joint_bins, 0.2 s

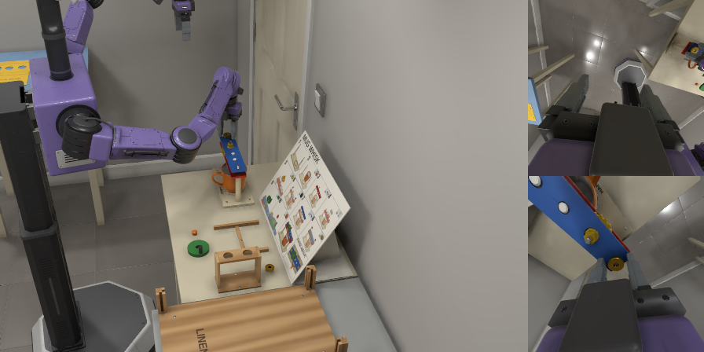R joints 73 8 114 68 -67 -130 -132, 566 -8 166, 0 0 -100, -80 60 0, 39. L joints 151 44 46 83 -8 -124 70, 499 309 433, 0 0 -100, 0 -100 0, 94. Torso joints 825. Base. Camera 35 -1701 1227, 30 76 -57, 93 -35 3

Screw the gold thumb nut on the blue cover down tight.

128 128 128 127 128 128 127 27 128 128 128 128 128 128 128 255 128 128 128 128
